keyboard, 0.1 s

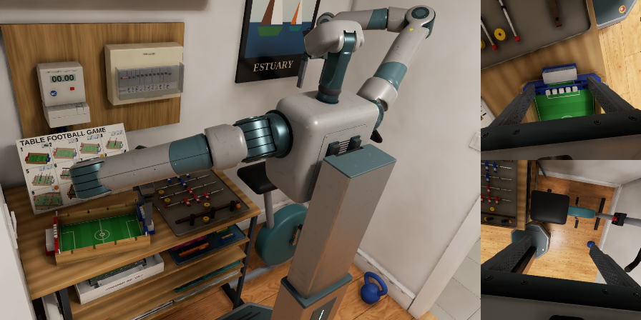R 387 527 1528, 0 100 0, 82 0 57, 128. L -244 977 1083, 0 100 0, 42 0 -91, 111. Base. Camera 1903, 7 53 84, 99 -14 0

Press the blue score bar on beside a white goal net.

L> x10
